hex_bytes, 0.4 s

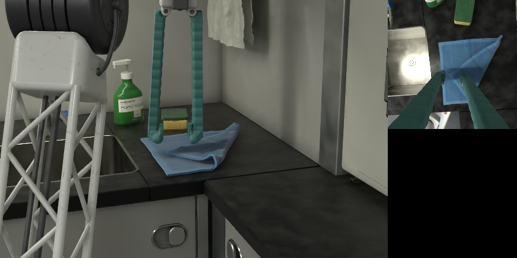R -45 384 1327, -5 100 0, 100 5 9, 51. Camera 1527, 0 28 96, 100 2 0

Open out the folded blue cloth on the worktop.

8107F6925800800800BAF
